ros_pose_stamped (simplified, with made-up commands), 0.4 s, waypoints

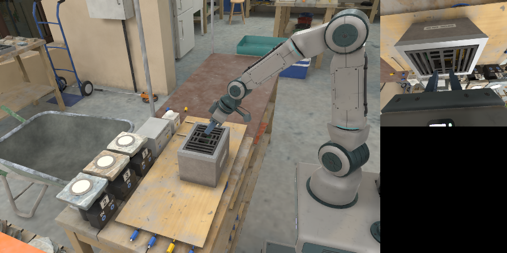R 517 -103 223, 50 -4 -86, 8 100 0, 26. Base. Camera 303 783 867, 26 -78 -57, -96 -28 -6
pose: {position: {x: 0.5173, y: -0.1026, z: 0.2234}, orientation: {x: 0.039, y: 0.964, z: -0.010, w: 0.262}}
gripper: {position: 0.0263}
base: {forward: 0.0000, left: 0.0000, turn_left: 0.000}

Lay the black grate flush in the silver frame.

pose: {position: {x: 0.4748, y: -0.0946, z: 0.2698}, orientation: {x: 0.039, y: 0.964, z: -0.010, w: 0.261}}
gripper: {position: 0.0597}
